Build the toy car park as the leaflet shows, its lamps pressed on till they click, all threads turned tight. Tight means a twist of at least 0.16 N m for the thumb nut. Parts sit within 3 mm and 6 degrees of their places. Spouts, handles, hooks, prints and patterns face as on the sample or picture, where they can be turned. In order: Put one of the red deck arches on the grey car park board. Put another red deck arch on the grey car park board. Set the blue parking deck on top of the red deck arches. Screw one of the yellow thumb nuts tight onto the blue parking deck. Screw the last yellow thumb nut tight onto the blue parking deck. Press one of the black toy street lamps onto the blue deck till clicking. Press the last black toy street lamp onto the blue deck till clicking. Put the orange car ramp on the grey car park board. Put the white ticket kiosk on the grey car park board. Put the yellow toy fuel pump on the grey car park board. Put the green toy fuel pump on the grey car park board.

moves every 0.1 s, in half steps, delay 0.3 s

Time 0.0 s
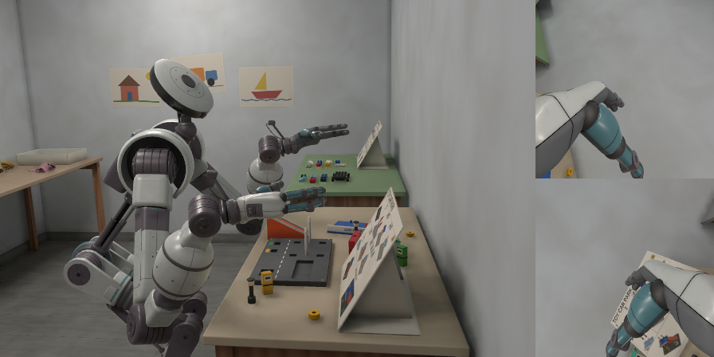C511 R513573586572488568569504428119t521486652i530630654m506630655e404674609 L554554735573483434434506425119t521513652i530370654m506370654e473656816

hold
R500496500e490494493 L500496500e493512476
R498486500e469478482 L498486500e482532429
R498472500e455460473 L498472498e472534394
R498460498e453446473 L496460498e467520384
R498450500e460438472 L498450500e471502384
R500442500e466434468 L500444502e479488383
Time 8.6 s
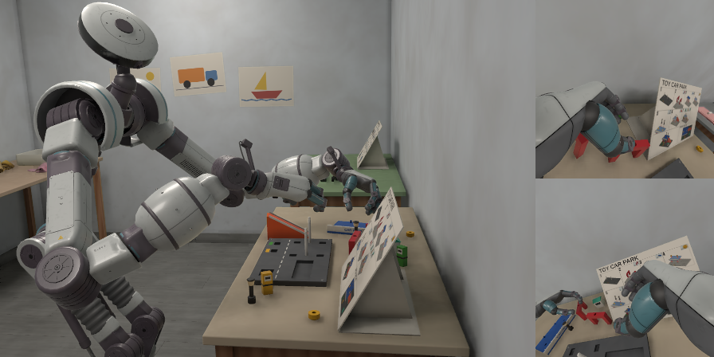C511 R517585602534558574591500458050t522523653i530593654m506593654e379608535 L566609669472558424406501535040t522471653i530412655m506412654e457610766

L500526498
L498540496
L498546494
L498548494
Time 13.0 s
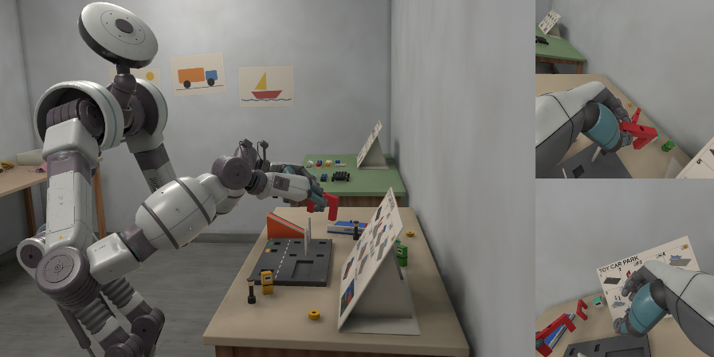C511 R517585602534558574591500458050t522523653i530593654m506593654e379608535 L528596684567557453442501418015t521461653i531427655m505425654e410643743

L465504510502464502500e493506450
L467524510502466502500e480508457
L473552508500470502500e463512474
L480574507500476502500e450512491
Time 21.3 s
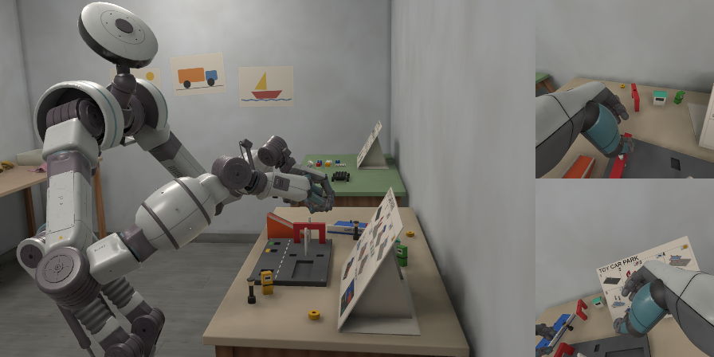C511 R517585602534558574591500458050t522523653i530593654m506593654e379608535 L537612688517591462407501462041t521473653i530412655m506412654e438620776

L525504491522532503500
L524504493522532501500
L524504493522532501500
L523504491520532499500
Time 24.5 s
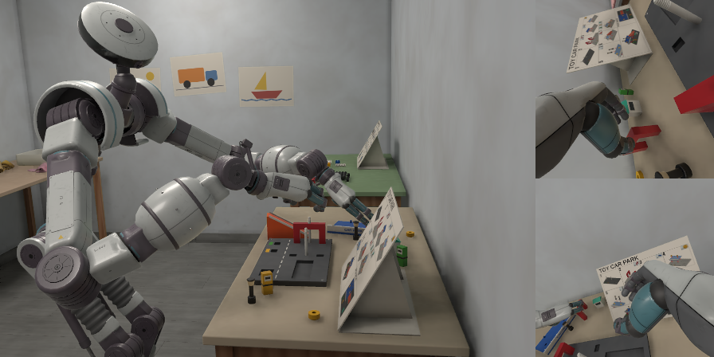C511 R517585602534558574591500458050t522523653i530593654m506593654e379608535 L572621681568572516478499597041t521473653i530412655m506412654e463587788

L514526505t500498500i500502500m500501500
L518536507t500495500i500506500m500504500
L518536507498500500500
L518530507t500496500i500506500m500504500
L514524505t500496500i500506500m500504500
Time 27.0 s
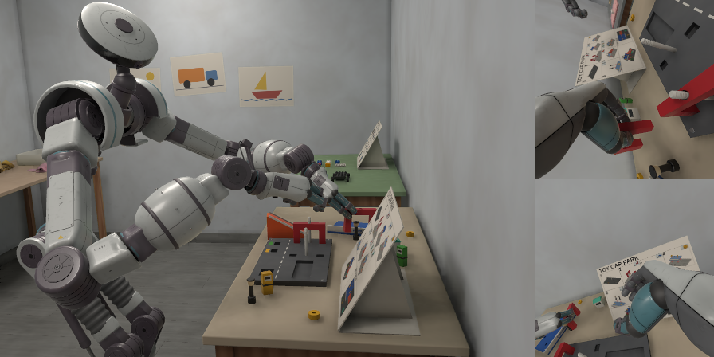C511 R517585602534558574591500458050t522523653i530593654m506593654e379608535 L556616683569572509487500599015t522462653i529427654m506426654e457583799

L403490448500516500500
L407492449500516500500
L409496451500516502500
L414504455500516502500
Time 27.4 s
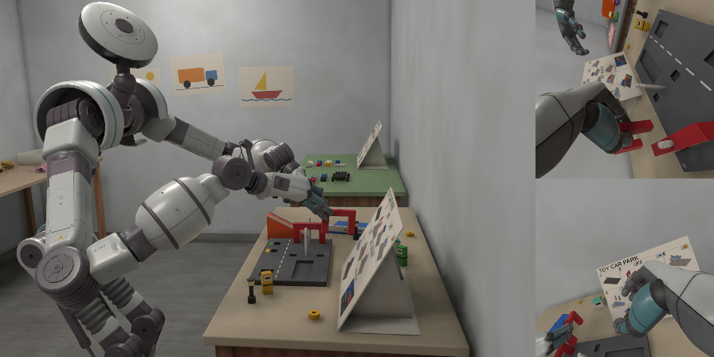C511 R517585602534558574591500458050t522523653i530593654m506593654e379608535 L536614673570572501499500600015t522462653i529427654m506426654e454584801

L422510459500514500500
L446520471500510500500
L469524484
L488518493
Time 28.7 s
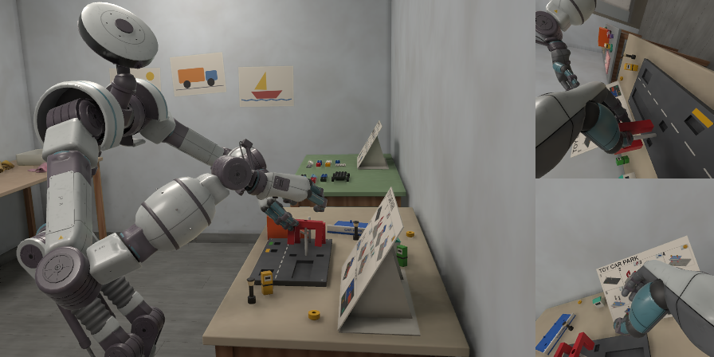C511 R517585602534558574591500458050t522523653i530593654m506593654e379608535 L509617659569571489515500599015t522462653i529427654m506426654e452590798

L500506504498504492500
hold
hold
hold
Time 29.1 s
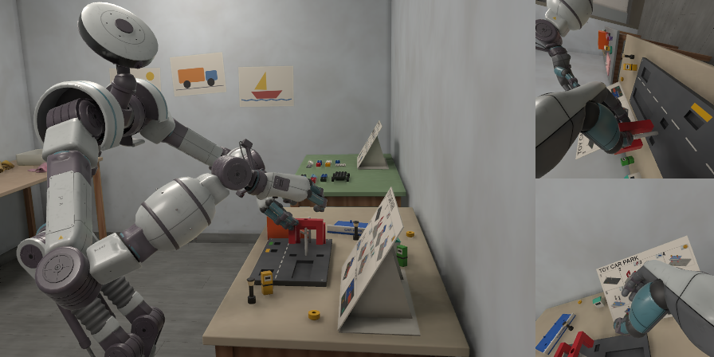C511 R517585602534558574591500458050t522523653i530593654m506593654e379608535 L509617659574566486518500598015t522462653i529427654m506426654e450590801

L500500498
hold
L500502498
L498504498
L498514500
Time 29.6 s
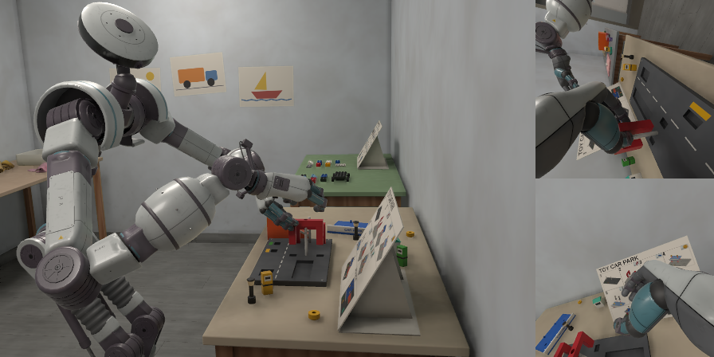C511 R517585602534558574591500458050t522523653i530593654m506593654e379608535 L509617659574566486519500598015t522462653i529427654m506426654e449590801

L500522500
L500528500
L500530500
L498532500
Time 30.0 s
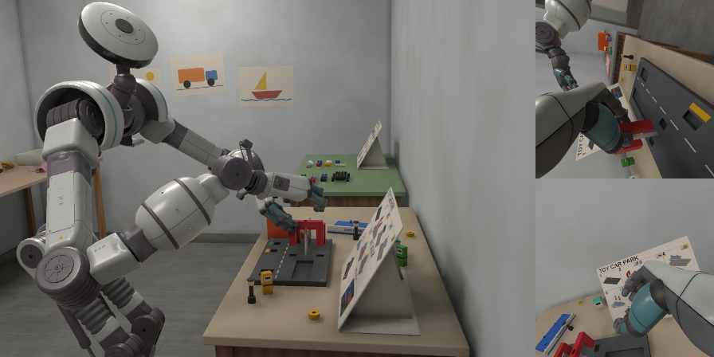C511 R517585602534558574591500458050t522523653i530593654m506593654e379608535 L509619659574566486519500598015t522462653i529427654m506426654e449591801

L500532500
L500530500
L500526500
L498516500
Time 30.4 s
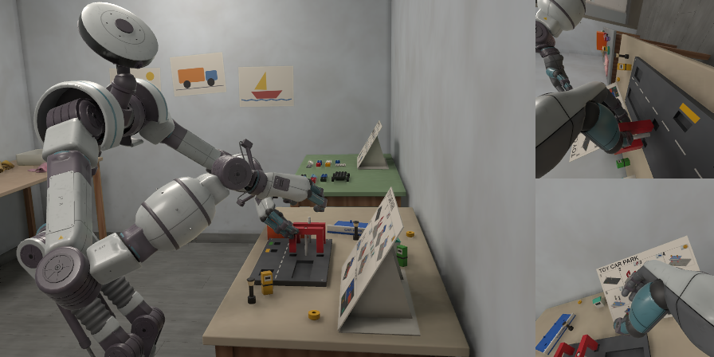C511 R517585602534558574591500458050t522523653i530593654m506593654e379608535 L509625659574566486519500598015t522462653i529427654m506426654e447594800

hold
hold
hold
R504500506504500502500
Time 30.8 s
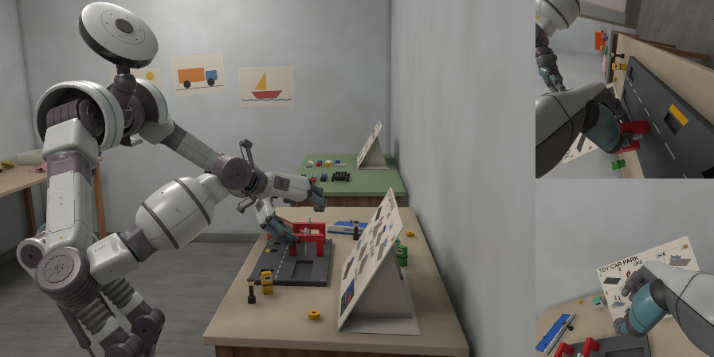C511 R517585602534558574591500458050t522523653i530593654m506593654e379608535 L509630659574566486519500598015t521462653i529427654m506426654e445596800

R507498514510500503500
R510496527518498503500e514504507
R514492537526496505500e516500505
R517488545534496508500e522502507
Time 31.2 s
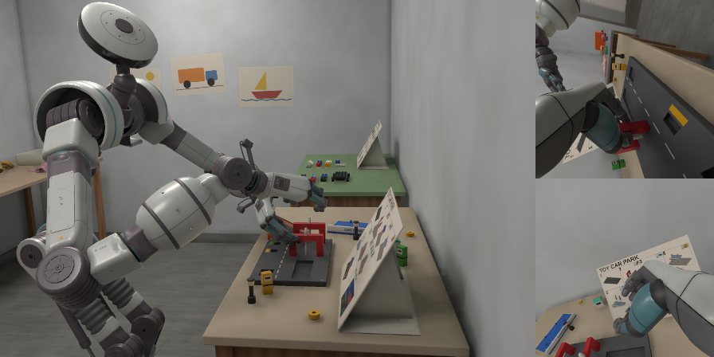C511 R518585603534557575591501458050t522523653i530593654m506593654e379608535 L509630659574566486519500598015t521462653i529427654m506426654e445596800

R521486553541496510500e527506514
R524482562549496515500e533508516
R528476568557496517500e539506518
R532472572563496522500e543506521
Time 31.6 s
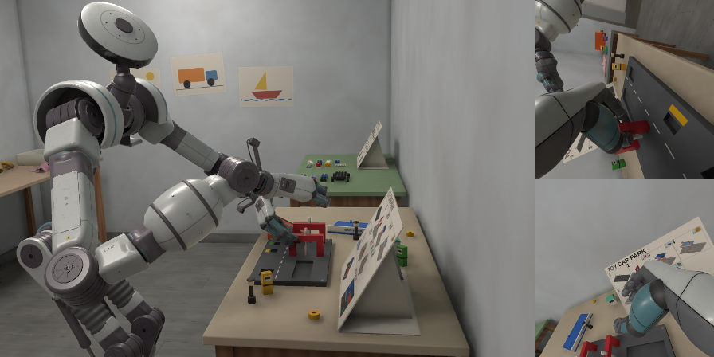C511 R520583611530543585591513462050t522523653i530593654m506593654e383609537 L509630659574566486519500598015t521462653i529427654m506426654e445595800

R536468572567496526500e547506523
R542462573572494530500e553504527
R546462571576494536500e556502529
R552462569580494543500e560500530
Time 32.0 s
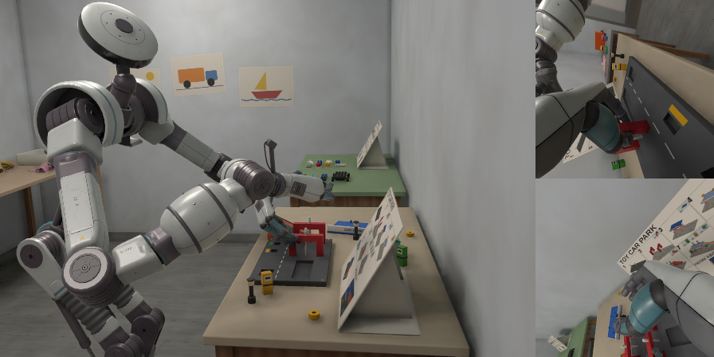C511 R526576626523508597589539476050t522523653i530593654m506593654e391610540 L509630659574566486518500598015t521462653i529427654m506426654e445596800

R558464567581494547500e564496532
R564468564583492553500e566492534
R571472560583492559500e570488536
R577482559581492563500e572486536
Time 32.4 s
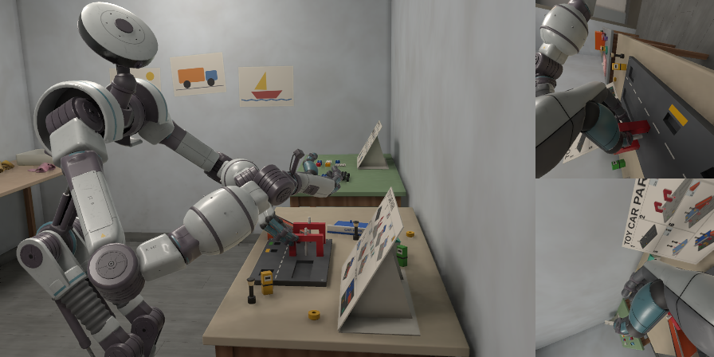C511 R536566640523462590574566509050t522523653i530593654m506593654e403610546 L509630659574566486518500598015t521462653i529427654m506426654e445596800

R583494559580492567500e572480536
R587506559578494573500e574474536
R589518559576494577500e574468536
R587532559574494576500e572464536
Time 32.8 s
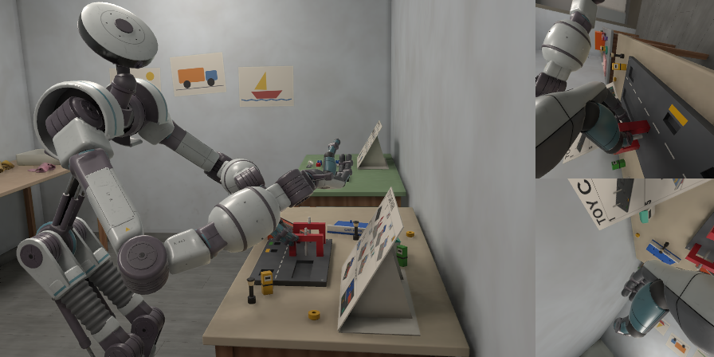C511 R551559651541431559542572555050t522523653i530593654m506593654e417609554 L509630659574566486518500598015t521462653i529427654m506426654e445596800

R585544559570496578500e572458536
R581556561566498578500e570456536
R575564560564500578500
R567570558560504578500
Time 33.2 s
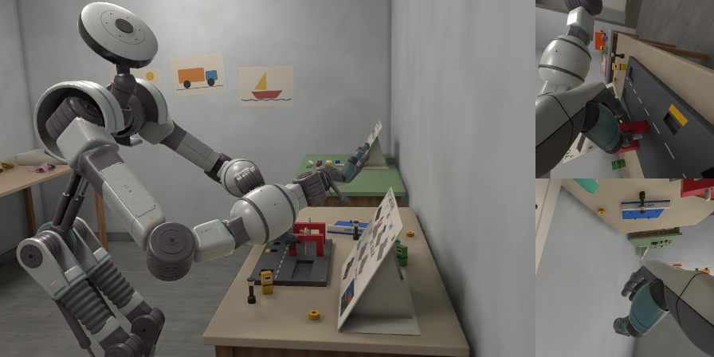C511 R571564662575439525506545589050t522523653i530593654m506593654e432604563 L509630659574566486518500598015t521462653i529427654m506426654e445596800

R559572555554506575500
R549574551550508571500
R541574544546512569500
R534572540542514565500 Lt501482495i500513495m500508496
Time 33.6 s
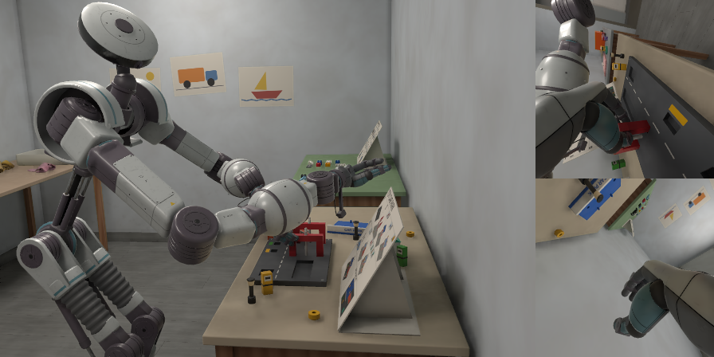C511 R586579673598480506494501600050t522523653i530593654m506593654e445597572 L509630659574566486518500598015t521462653i529427654m506426654e445596800

R528566536539516558500e546448533
R520564527533518554500e540452530
R517552521529518548500e537452526
R513548517526518544500e533458526
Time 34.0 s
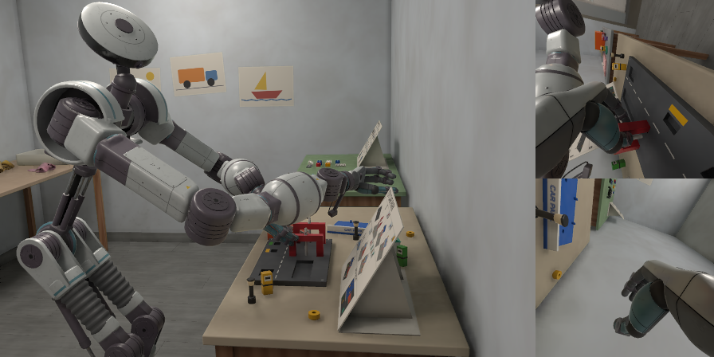C511 R595596682597526499509469595050t522523653i530593654m506593654e456588580 L509630659574566486518500598015t521462653i529427654m505427654e445596800

R509542515522518537500e529462524
R507536510518518533500e523466521
R506528506516516527500e519470517
R504522504513512523500e515476515
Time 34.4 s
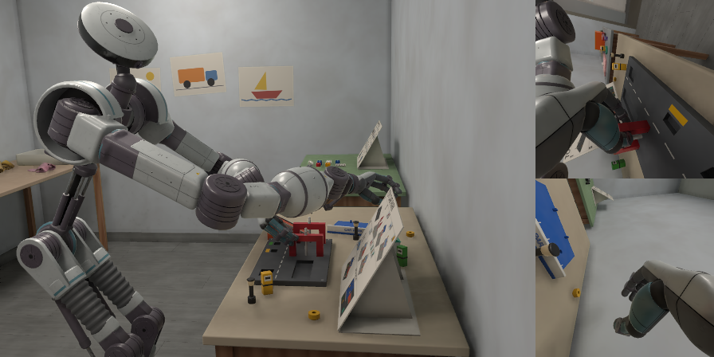C511 R597609686582556495533458584050t522523653i530593654m506593654e463579586 L509630659574566486518500598015t521462653i529428654m505427654e445596800

R502516502509510517500e511482511
R500510502505508510500e508488508
R500506502504504506500
hold
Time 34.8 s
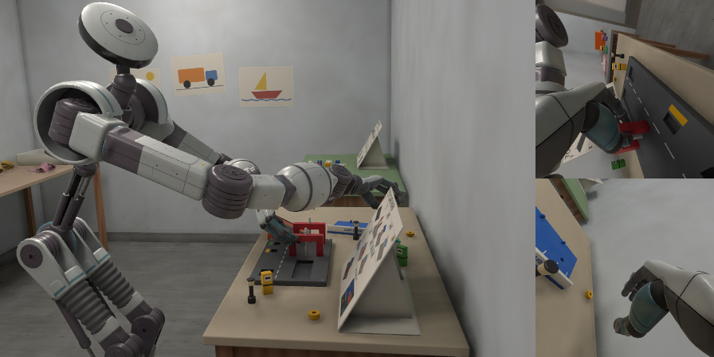C511 R598615688570571494550457575050t522523653i530593654m506593654e467574590 L509630659574566486518500598015t521462653i529428654m505427654e445596800

hold
Lm501507497
Lt501491498i500506498m500503499
L502498500t500501500i500499500m499500500
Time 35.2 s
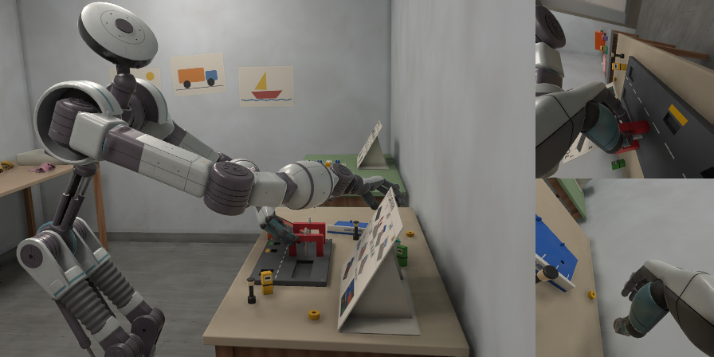C511 R598616688567574494553457573050t522523653i530593654m506593654e468572591 L509630659574566486518500598015t521462653i529428654m505427654e445596800

Lm500499500
hold
Lt500500499i500499500m500499500
Lt500501500i500499500m500498500
Lt500505500i500494500m500494500
L498498500t500509500i500489500m500489500
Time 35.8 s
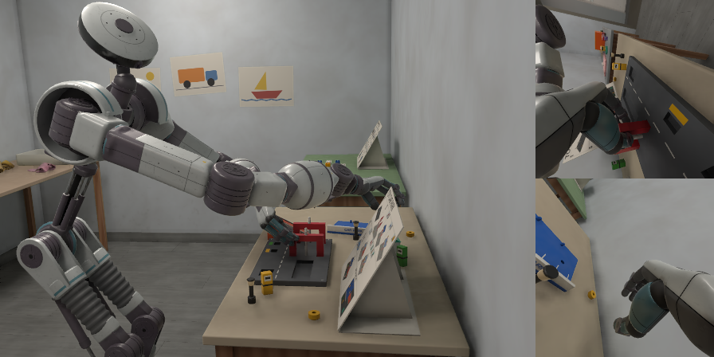C511 R598616688567574494553457573050t522523653i530593654m506593654e468572591 L509629659574566486519500598019t521464653i530426654m505425654e445595800

L490484501t500509500i500488500m501489500
L482468507t500499500i500498500m501498500
L481448525t500499500i500499500m501499500
L489438545t500502500i500496500m500497500
L508442569500496506500t500508500i500491500m500492500
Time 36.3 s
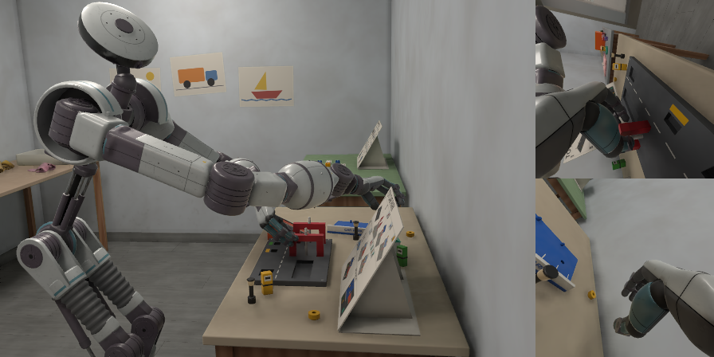C511 R598616688567574494553457573050t522523653i530593654m506593654e468572591 L509628659574566486518500598037t521472653i530416654m505415654e445595800

L523456579501488512500t500507500m500493500
L532470578503480520500t500503500e495440544
R500502500t500502500i500499500m500498500 L530482566502474526500t500501500e502454526
R494500506502498504500t500506500i500495500m500495500 L529488558500472528500
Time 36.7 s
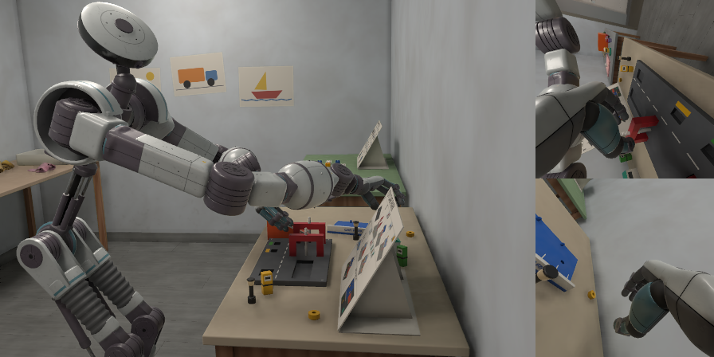C511 R598616688567574494553457573050t522523653i530593654m506593654e468572591 L507617667573567487518500598043t521474653i530411654m506411654e444586808

R485500513503494510500t500509500i500492500m500492500 L527492552500470528500
R475498525505488516500t500505500i500490500m500495500 L527492552498470528500
R466500534507484522500t500504500i500495500m500495500 L525494552496470530500
R460498542508482527500t500499500i500501500m500499500 L525494552496472530500
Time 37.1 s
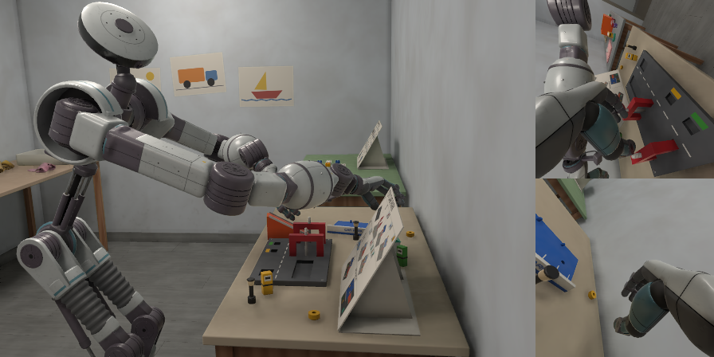C511 R597616688567574495553457573046t522525653i530592654m506591654e468571591 L512613682563578498501501600050t521477653i530407654m506407654e443576815

R457500544508482529500t500509498i500496499m500497499 L525494550494472528500
R460500540506482528500t500501500i500499500m500499500 L521494545495474524500
R466500534505484524500t500502500 L518496541495478520500
R470498530505486522500t501510498i500494499m500496499e519422525 L518496537495480518500
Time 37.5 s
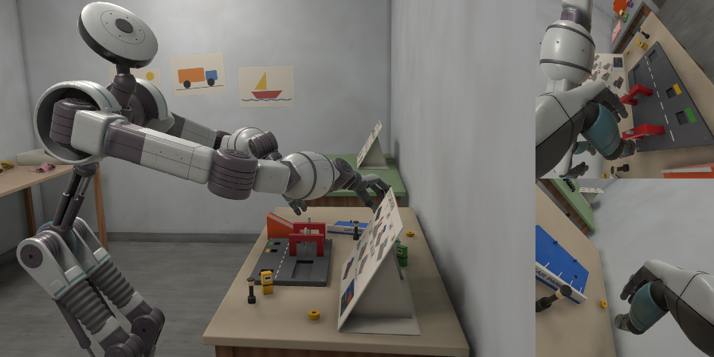C511 R590617695556583504551461577033t522531653i530584654m506584655e471560589 L517612693544589508480501598050t521478653i530407654m506407654e443572817

R468504532505488524500t499500500i500500501m500499500e511466523 L518498537493480518500
R466504534503486524500t500504499i500497499m500498499e503516518 L520496539491478520500
R460512540502484526500t499495502i500503501m500501501e497554518 L522498543491476522500
R453520547502482528500t500497501i500502500e496560530 L525496548489474521500
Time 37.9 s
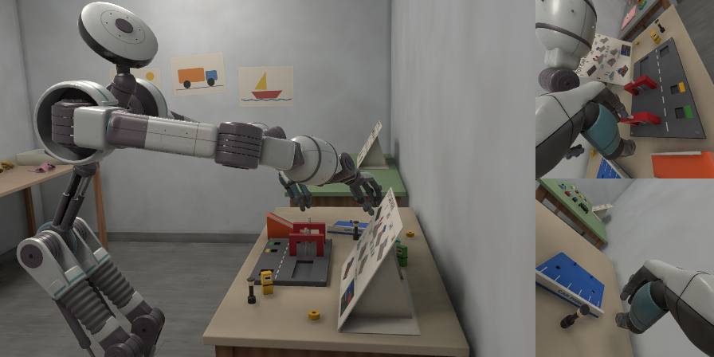C511 R582617703541591513549467581026t522535653i530581654m506583654e476543593 L520612702529595510464501593050t521478653i530407654m506407654e442569819

R451534551502482528500e498554540 L525496554487472523500
R453546551501484524500 L525496558483472523500
R462552542501490516500t500499500 L525498558483472523500
R474544527500494508500 L525496558483472521500
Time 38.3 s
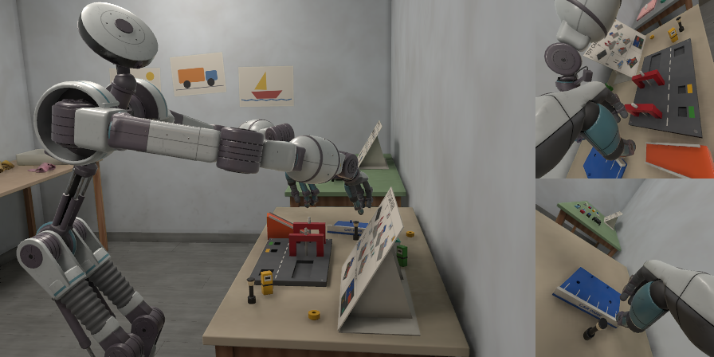C511 R574620710522596517545474585026t521535653i530581655m506582654e476549598 L524611710513599507449500586050t521478653i530407654m506407654e440567822

R487528511 L525496556481470519500
R494514504500500502500 L523496555479470519500
R498504500 L523498557479472519500e473476522
L523498559479472517500
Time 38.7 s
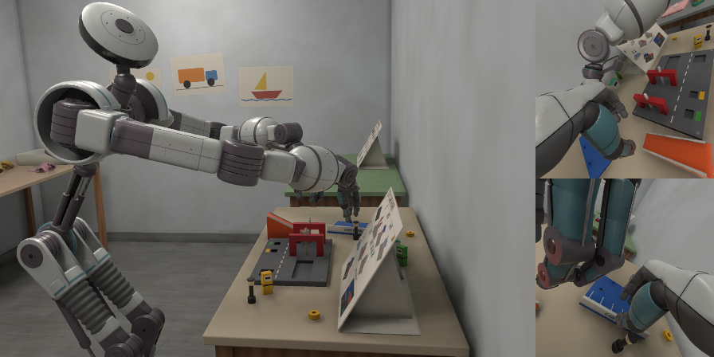C511 R565630719509598519540479589028t521534653i530582654m506582655e475559606 L529610723494600494431500572050t521478653i530407654m506407654e435562827

L523500559477470517500
L521500559477470515500
L521498559475470513500
L521498559475472511500
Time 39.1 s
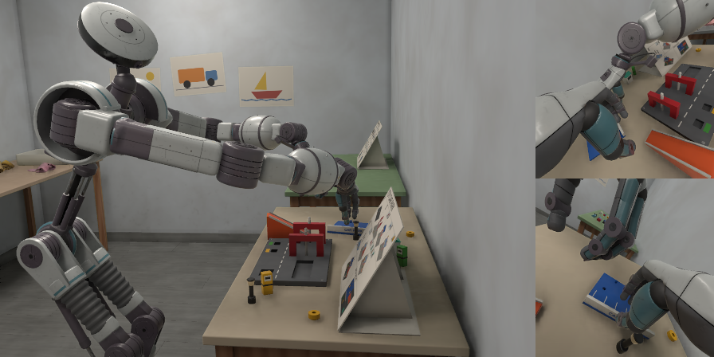C511 R565631720508598519541479589028t521534653i530582654m506582655e475559606 L533610734485596477418500557050t521478653i530407654m506407654e429558831

L519500559473472510500
L519500557473472510500
L519502559473470508500
L519500559474470506500
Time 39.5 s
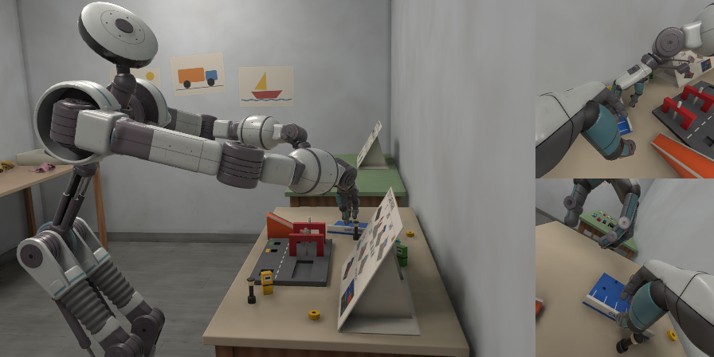C511 R565631720508598519541479589028t521534653i530582654m506582655e475559606 L537609744482590459409500540050t521478653i530407654m506407654e424555834

L517500559474470504500
L517500557472470504500
L517502555472472502500
L515502553474474500500e477480511
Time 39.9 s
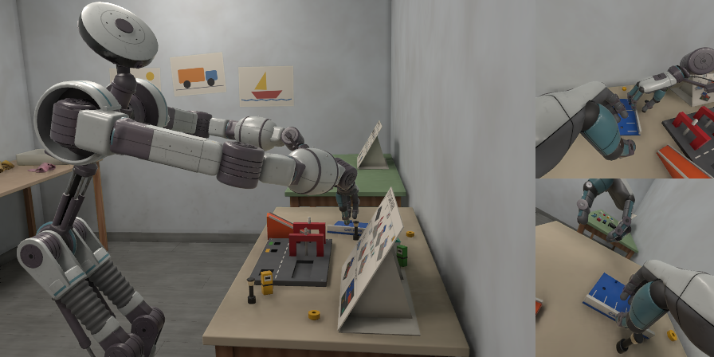C511 R565631720508598519541479589028t521534653i530582654m506582655e475559606 L541609755487579440402500521050t521478653i530407654m506407654e418551837

L513502547478476501500
L510500535484482499500
L505502520490488499500
hold
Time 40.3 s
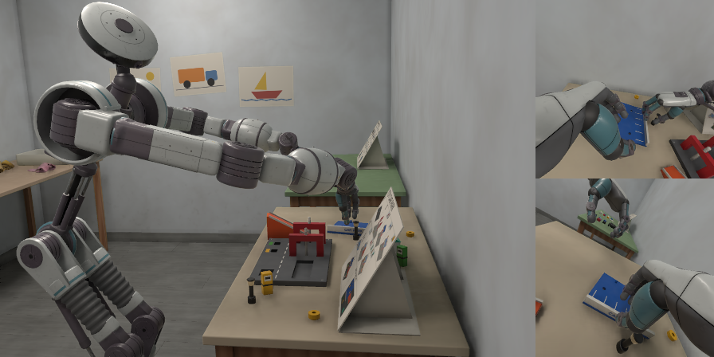C511 R565631720508598519541479589028t521534653i530582654m506582655e475559606 L544608765499566425400500501050t521478653i530407654m506407654e413548840

hold
L500500498
hold
R500506502
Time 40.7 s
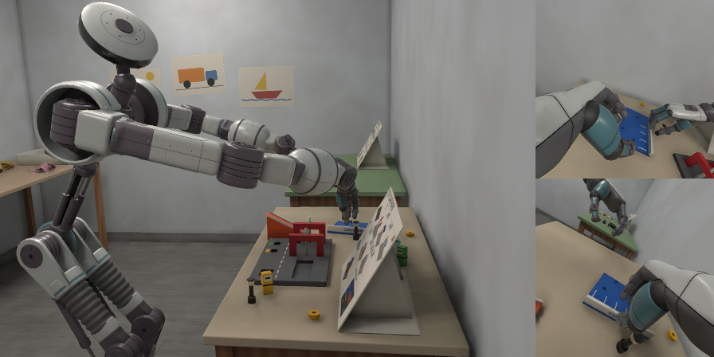C511 R565631720508598519541479589028t521534653i530582654m506582655e475559606 L546608770507559420400500492050t521478653i530407654m506407654e411546841

R500520502
R500534504t500504500i500497500m500497500
R502540504t500505500i500495500m500495500e495518514
R502538506t500505500m500495500
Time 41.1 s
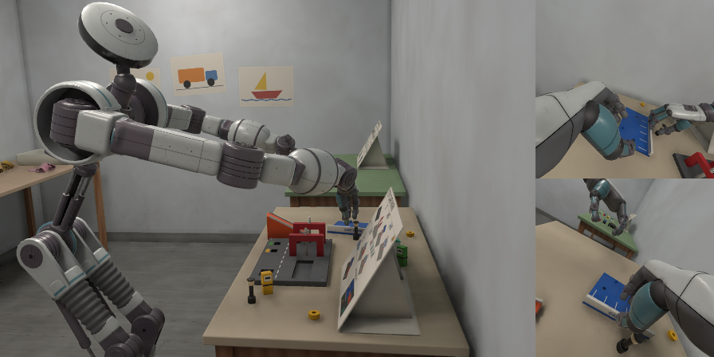C511 R565631720508598519541479589028t521534653i530582654m506582655e475559606 L546608770507559420400500492050t521478653i530407654m506407654e411546841

R502532504t500505500i500495500m500495500
R500524504t500504500i500495500m500495500
Rt500504500i500495500m500495500
R500504500t500505500i500495500m500494500
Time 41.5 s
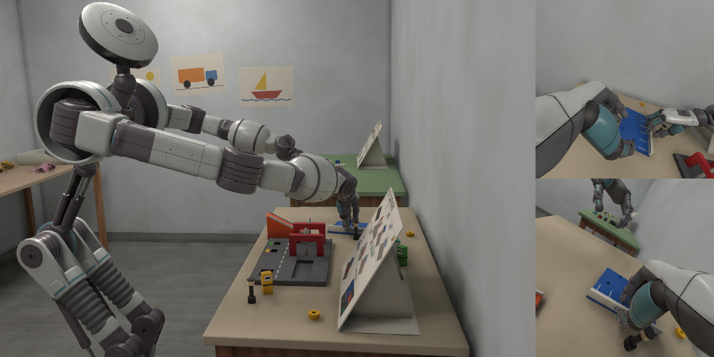C511 R565639721508598519541479589018t522539653i530578654m506577655e474563609 L546608770507559420400500492050t521478653i530407654m506407654e411546841

Rt500505500i500495500m500494500
Rt500505500i500495500m500494500
Rt500500499m500500499
Rt501513495i500493497m500496497
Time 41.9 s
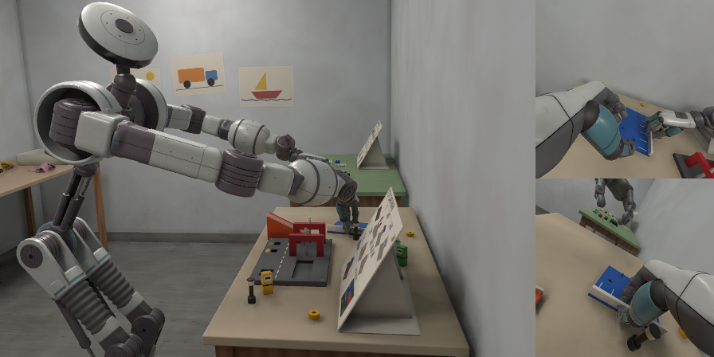C511 R565641721508598519541479589007t522544653i530572655m506571655e474565610 L546608770507559420400500492050t521478653i530407654m506407654e411546841

Rt502526490i500485493m500492495
Rt504537484i499479490m501488494
R500492500t504535484
R500474500t504534485i499478490m501488494
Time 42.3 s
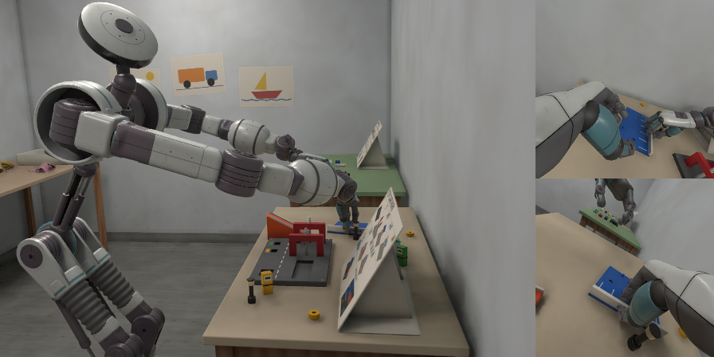C511 R565641721508598519541479589004t522545653i530569655m506569654e474565610 L546608770507559420400500492050t521478653i530407654m506407654e411546841

R500450500
R498424498500502498500t505533485e512446473
R490406493500506498500e515422457
R477396485500514500500e511400441
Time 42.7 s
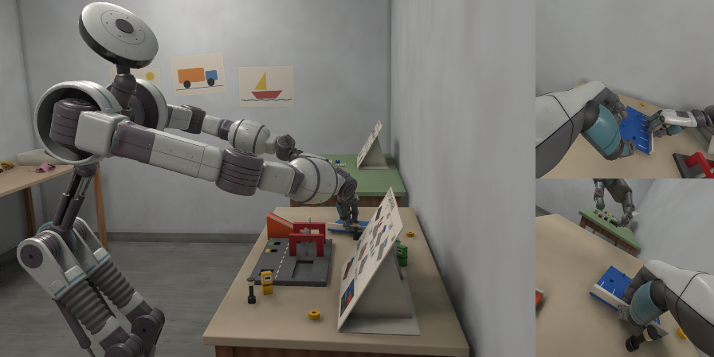C511 R565638721508598519541479589002t521547653i526569654m506569654e474564610 L546608770507559420400500492050t521478653i530407654m506407654e411546841

R465408476500522500500e506388432
R460428472502526500500e500396436
R454454469502526502500e491434439
R450470469502530502500e484486435
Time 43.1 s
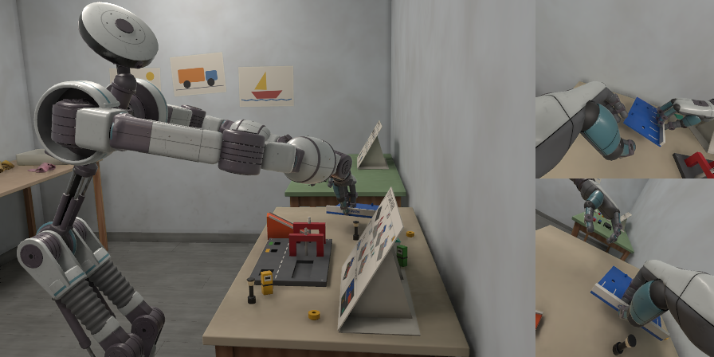C511 R561617718511598517549479585001t521547653i526569654m506568654e477543598 L546608770507559420400500492050t521478653i530407654m506407654e411546841

R448478467502532500500e478528433
R444488463502536500500
R444488459500536500500
R442492461500538500500
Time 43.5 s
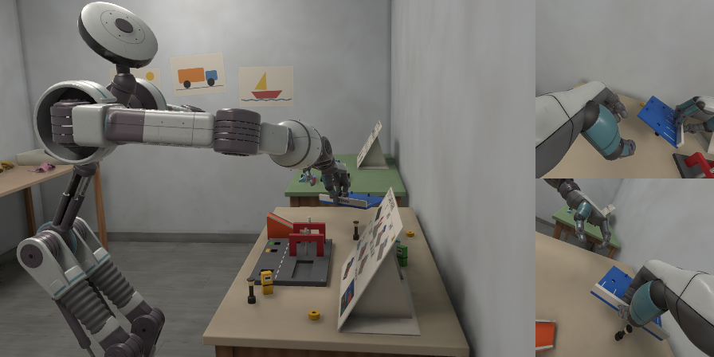C511 R551611711514598516565479573001t521547653i526569654m506568654e474538584 L546608770507559420400500492050t521478653i530407654m506407654e411546841

R442494463500538500500
R442496463500538500500
R442494461500538498500e483522475
R440496458500538500500t504533485i503477490m500490496e487516481
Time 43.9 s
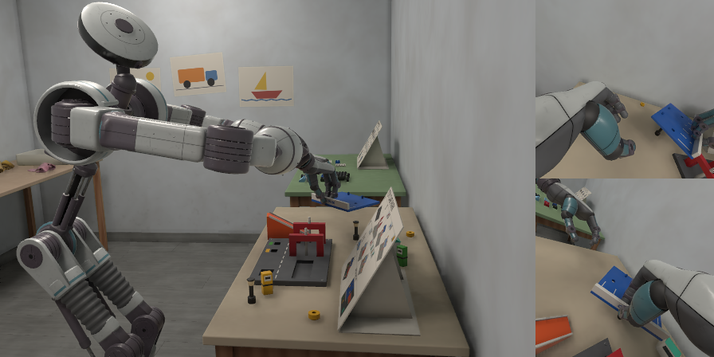C511 R541608704518598513580478556001t521547653i526569654m506568654e470544576 L546608770507559420400500492050t521478653i530407654m506407654e411546841

R440494460498538500500 L500500500
R440498460498538500500
R442498463498538500500
R444500463498536502500e500512504
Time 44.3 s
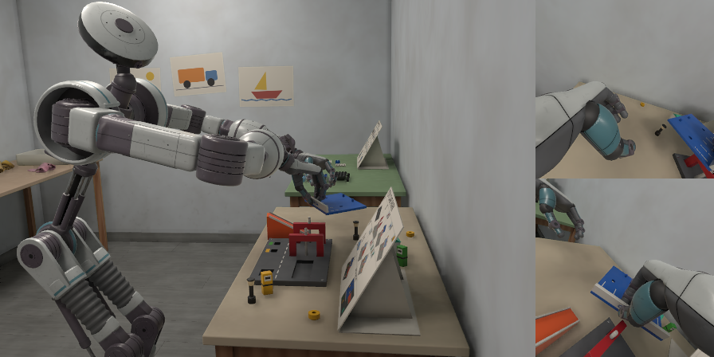C511 R529607695521597509592477532001t521547653i526569654m505568654e466549569 L546608770507559420400500492050t521478653i530407654m506407654e411546841

R444502465496536502500e504508508
R446508467496534502500e503514514
R450514469496532502500e505508514
R461522476498524502500e505502512
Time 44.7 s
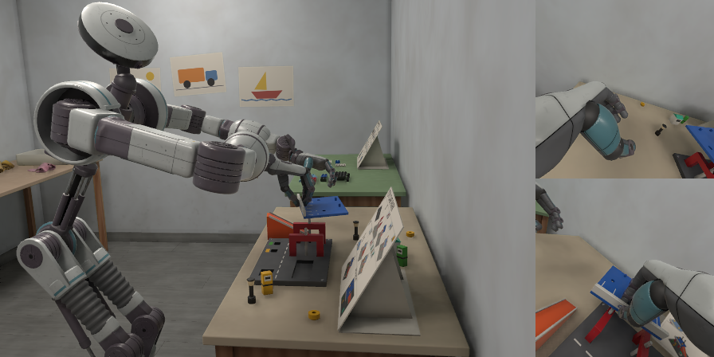C511 R518606687523597504597477508001t521547653i527569654m505568654e464553567 L546608770507559420400500492050t521478653i530407654m506407654e411546841

R477528485498516500500e503506512
R488524493
R494514498496504502500
hold
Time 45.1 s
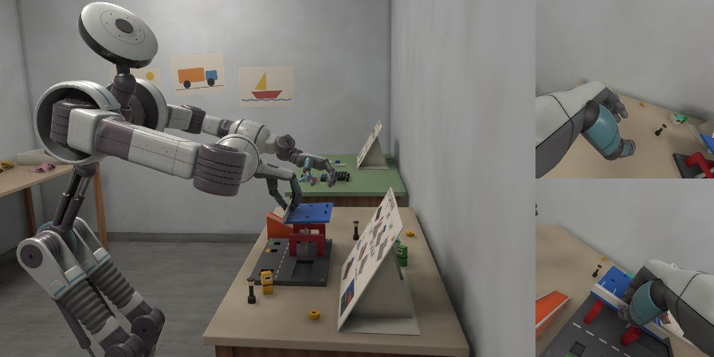C511 R508609681524597499596476487001t521547653i527569654m505568654e464556569 L546608770507559420400500492050t521478653i530407654m506407654e411546841

hold
Rt503533485i502477489
R500502500500496502500
R502502500500494504500
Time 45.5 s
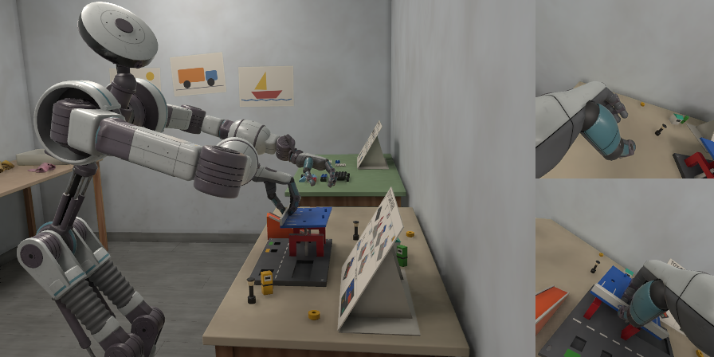C511 R508611680523597497596477486001t521547653i527569654m505568654e465556570 L546608770507559420400500492050t521478653i530407654m506407654e411546841

R502502500500494504500i497481491m502488494
R500500500500496504500
R500500502498496504500
R500500502498496504500i499479491
